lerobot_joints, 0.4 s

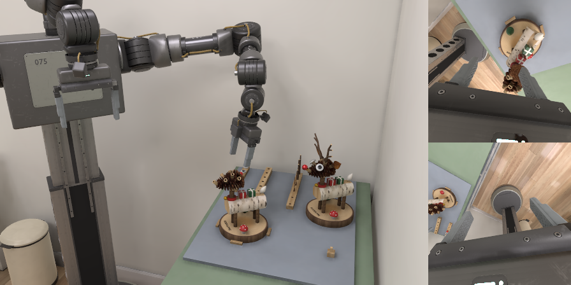R joints 142 -11 -137 83 -34 57 -169, 527 4 1353, 0 0 -100, 0 -100 0, 110. L joints 113 69 -127 107 -72 14 37, 406 477 1102, -9 -16 -98, 99 2 -10, 80. Torso joints 920. Base. Camera 1471 -126 1662, -83 40 -38, 44 90 -2
{"right_j1.pos": 142.3, "right_j2.pos": -10.5, "right_j3.pos": -137.4, "right_j4.pos": 83.2, "right_j5.pos": -34.1, "right_j6.pos": 56.9, "right_j7.pos": -169.1, "right_grip.pos": 100, "left_j1.pos": 113.2, "left_j2.pos": 69.5, "left_j3.pos": -127.2, "left_j4.pos": 106.7, "left_j5.pos": -72.2, "left_j6.pos": 14.0, "left_j7.pos": 37.1, "left_grip.pos": 72, "t1.pos": 920.4, "forward.pos": 0.0, "left.pos": 0.0, "turn_left.pos": 0.0}

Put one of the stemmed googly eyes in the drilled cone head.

{"right_j1.pos": 142.2, "right_j2.pos": -10.7, "right_j3.pos": -137.4, "right_j4.pos": 83.2, "right_j5.pos": -34.2, "right_j6.pos": 56.8, "right_j7.pos": -169.1, "right_grip.pos": 100, "left_j1.pos": 110.6, "left_j2.pos": 77.2, "left_j3.pos": -129.9, "left_j4.pos": 104.8, "left_j5.pos": -78.4, "left_j6.pos": 8.7, "left_j7.pos": 46.5, "left_grip.pos": 72, "t1.pos": 921.2, "forward.pos": 0.0, "left.pos": 0.0, "turn_left.pos": 0.0}
